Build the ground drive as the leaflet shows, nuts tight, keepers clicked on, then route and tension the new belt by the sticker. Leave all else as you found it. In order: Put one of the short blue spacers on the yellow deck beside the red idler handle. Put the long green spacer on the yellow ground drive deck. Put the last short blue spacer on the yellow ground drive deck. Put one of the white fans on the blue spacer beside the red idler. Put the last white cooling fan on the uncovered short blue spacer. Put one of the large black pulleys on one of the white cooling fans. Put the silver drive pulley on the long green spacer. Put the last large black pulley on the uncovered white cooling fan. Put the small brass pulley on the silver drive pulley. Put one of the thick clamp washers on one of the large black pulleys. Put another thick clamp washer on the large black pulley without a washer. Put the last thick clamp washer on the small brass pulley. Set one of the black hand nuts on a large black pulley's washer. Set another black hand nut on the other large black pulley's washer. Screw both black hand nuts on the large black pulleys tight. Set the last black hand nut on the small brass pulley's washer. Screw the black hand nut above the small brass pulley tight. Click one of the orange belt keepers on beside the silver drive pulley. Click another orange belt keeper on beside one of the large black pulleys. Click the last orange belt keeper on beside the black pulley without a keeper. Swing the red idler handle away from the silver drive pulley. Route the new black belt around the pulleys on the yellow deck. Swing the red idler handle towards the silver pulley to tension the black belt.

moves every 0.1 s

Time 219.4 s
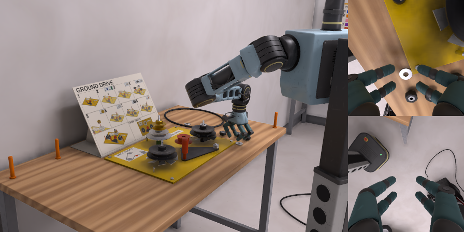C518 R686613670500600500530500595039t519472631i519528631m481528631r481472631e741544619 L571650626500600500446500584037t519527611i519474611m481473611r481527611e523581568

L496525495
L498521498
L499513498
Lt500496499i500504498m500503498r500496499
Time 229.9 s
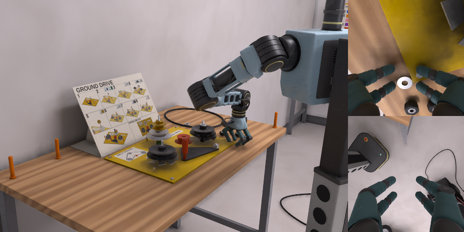C518 R687613670500600500530500595039t519472631i519528631m481528631r481472631e741544619 L570654626499600501447499585034t519524608i519474611m481473611r481527611e525584567

Li500508498
Li500506499m500506499r500493499
L500506495i500505499m500501499r500494499
Lr500494499
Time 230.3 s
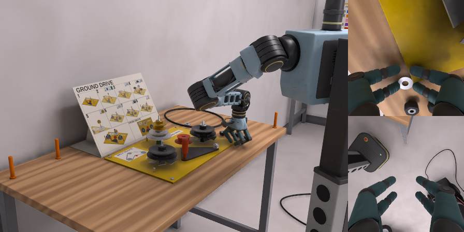C518 R687613670500600500530500595039t519472631i519528631m481528631r481472631e741544619 L571655627499600500447499585013t519513607i519484609m481481610r481520610e525584567

Lt500496498i500510493m500512492r500488492
Lt500491493i500517485m500521483r500479483
Lt500489491i500519482m500524478r500476478
Lt500493494i500510492m500521482r500480483
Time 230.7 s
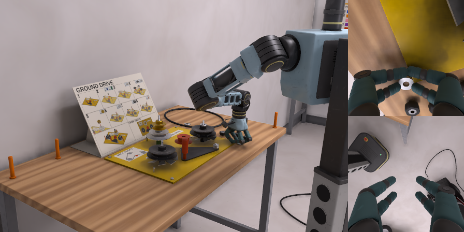C518 R687613670500600500530500595039t519472631i519528631m481528631r481472631e741544619 L571655627500600500447500585000t519507604i519497600m481483609r481518608e525584567

Lt500507505i500489510m500504501r500495501
Li500489509
Lm500505500r500494501
Lt500505504r500493500
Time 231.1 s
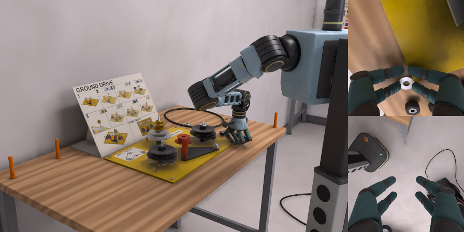C518 R687613670500600500530500595039t519472631i519528631m481528631r481472631e741544619 L571655626500600501447500585006t519511606i519488608m481484610r481518610e525584567

Lt500505504m500505498r500492499
L499500499500500500500r500491499
Lt500506505m500506498r500490499
Lm500507497r500490497
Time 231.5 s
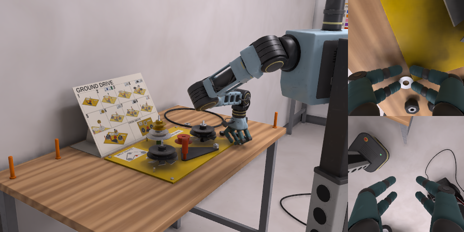C518 R686613670500600500530500595039t519472631i519528631m481528631r481472631e741544619 L571654627500600501447499585011t519513608i519486609m481483612r481517612e525584567

Lt500505504m500508496r500490496
Lr500489495
L499500498m500509495r500489494
L499492498m500510494r500488493
L496481496t500504503m500510493r500488492
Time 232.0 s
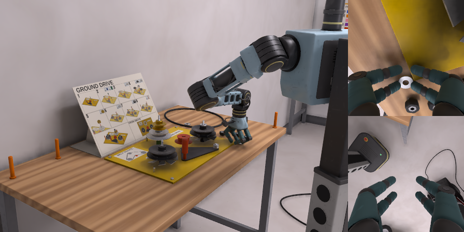C518 R686613670500600500530500595039t519472631i519528631m481528631r481472631e741544619 L571654626500600501447499585013t519516611i519486609m481483612r481517612e525584567

L490465493499500499500t500501501m500511492
L482456487t500497499r500488491
L470458478t500496497m500512491r500487490
L460467470r500487489
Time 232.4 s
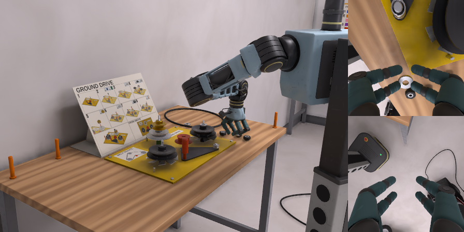C518 R686613670500600500530500595039t519472631i519528631m481528631r481472631e741544619 L567643624500600500447500585013t519516611i519486609m481482612r481517612e518578563

L451476464m500513490r500487489
L448483461m500514489r500487488
L446487460m500515488
L446488460r500486488
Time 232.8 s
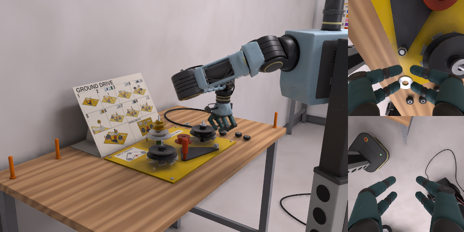C518 R686613670500600500530500595039t519472631i519528631m481528631r481472631e741544619 L549635611501600500447500585011t519514609i519486609m481482611r481516610e509568546

L446488460m500516487
L447488461
L447489461m500517486r500485488
L447489461
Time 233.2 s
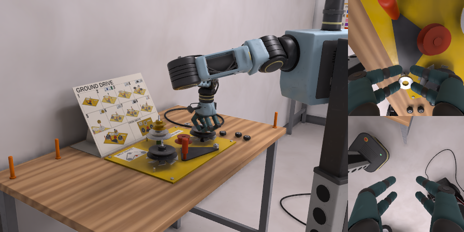C518 R686613670500600500530500595039t519472631i519528631m481528631r481472631e741544619 L530631598501600500447500585011t519514609i519486609m481482611r481517610e506555528

L447489461m500518485r500484487
L447488461
L447488461m500519484
L447488461500499500500r500483486
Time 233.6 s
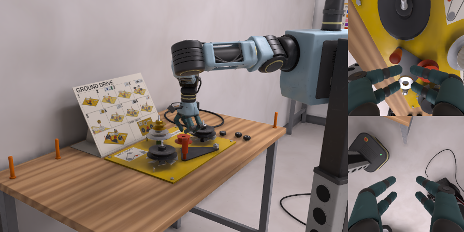C518 R686613670500600500530500595039t519472631i519528631m481528631r481472631e741544619 L511627586501600500447500585011t519514609i519486609m481482611r481517610e508542515

L447489460m500520483
L448489461r500482485e512478481
L449491462m500520482e510487485
L456497467m500521481r500481485
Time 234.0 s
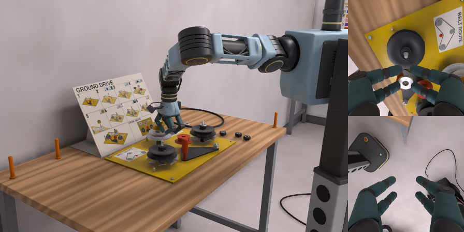C518 R686613670500600500530500595039t519472631i519528631m481528631r481472631e741544619 L493623573501600500446501584011t519514609i519486609m481482611r481517610e512533508

L470506477
L485512488m500522480r500481484
L495510495499500501500r500480483
Lm500522479
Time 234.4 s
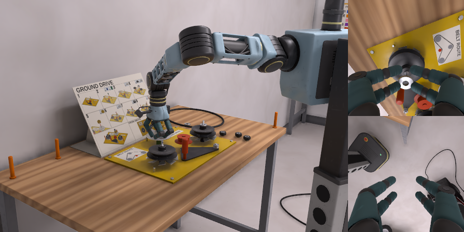C518 R686613670500600500530500595039t519472631i519528631m481528631r481472631e741544619 L485626567501600500446501584011t519514609i519486609m481482611r481517610e512533507

Lm500523478r500479483
hold
Lm500523477r500479482
Lm500524477r500478481
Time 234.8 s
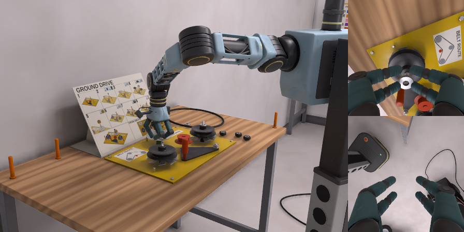C518 R686613670500600500530500595039t519472631i519528631m481528631r481472631e741544619 L485626567501600499446501584011t519514609i519486609m481483610r481517611e512533507

hold
Lr500477479
Lm500524477
Lr500476478
L501503500r500476477
